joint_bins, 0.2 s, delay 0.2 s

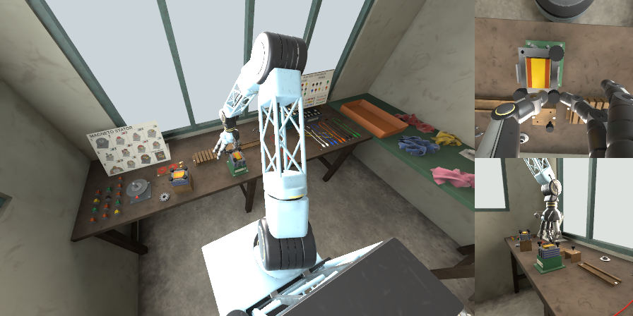R joints 21 40 17 106 -18 37 -80, 696 -93 152, -1 0 -100, 5 100 0, 19, tips 0 -22 175, 30 95 176, 0 20 177, -30 106 172. Torso joints 557. Camera 11 171 925, 59 -27 -76, -42 -91 0

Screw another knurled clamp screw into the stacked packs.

128 128 128 128 128 128 128 39 128 126 128 128 128 128 128 130 128 128 127 129 128
